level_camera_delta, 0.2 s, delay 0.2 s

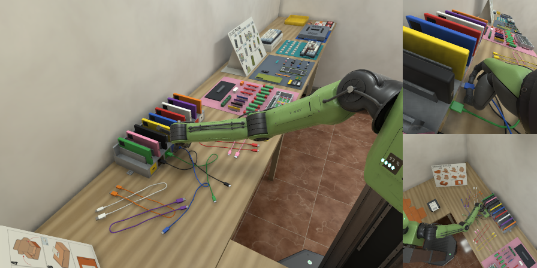R -119 765 845, -32 94 12, 47 5 88, 4, tips 18 33 106, 21 59 108, 7 45 62, -10 44 56. Base. Camera 789, -2 63 78, 100 2 0

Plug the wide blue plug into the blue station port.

R497500502500500500496t502519489i500483489m500500500r500500500 B500500500
